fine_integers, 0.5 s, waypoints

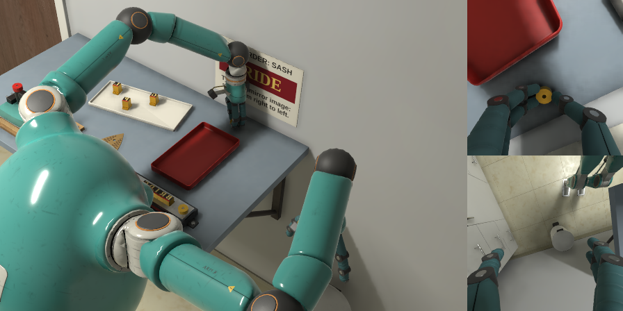R 351 -396 220, 0 0 -100, 0 100 0, 126, tips 0 -75 146, 12 74 147, -12 74 147. L 616 222 17, 0 0 -100, 31 95 0, 17, tips 0 18 146, 12 -16 147, -12 -17 147. Base. Camera -277 -888 1207, 46 57 -68, 79 -61 3
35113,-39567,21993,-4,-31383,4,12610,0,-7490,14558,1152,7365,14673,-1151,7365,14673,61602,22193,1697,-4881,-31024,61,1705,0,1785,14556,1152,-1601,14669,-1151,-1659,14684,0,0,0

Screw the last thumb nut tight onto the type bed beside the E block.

35114,-39592,22012,-4,-31385,5,12610,0,-7487,14559,1152,7361,14675,-1151,7361,14675,61582,22174,2771,-4882,-31026,80,204,0,624,14149,1151,-803,14404,-1152,-831,14447,9,-19,-1
